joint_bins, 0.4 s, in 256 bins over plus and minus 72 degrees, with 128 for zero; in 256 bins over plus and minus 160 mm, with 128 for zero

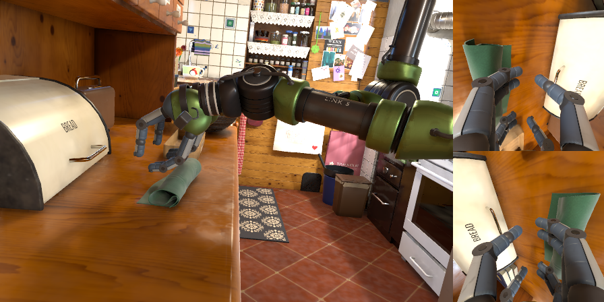R joints -22 0 98 -50 -33 -128, 624 -93 77, 59 -4 -81, -80 5 -59, 22, tips 0 -19 145, 12 19 147, -12 22 147. L joints -28 5 92 -51 -33 -127, 634 17 78, 59 -3 -80, 80 -3 59, 22, tips 0 19 146, 12 -18 146, -12 -22 148. Torso joints 741. Base. Camera 487 637 253, 1 -97 -23, -100 -3 9

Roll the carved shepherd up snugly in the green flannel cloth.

129 130 131 147 117 111 41 128 128 128 128 128 128 128 127 128 128 130 130 142 116 115 41 128 128 128 128 128 128 128 129 128 128 128 128 128
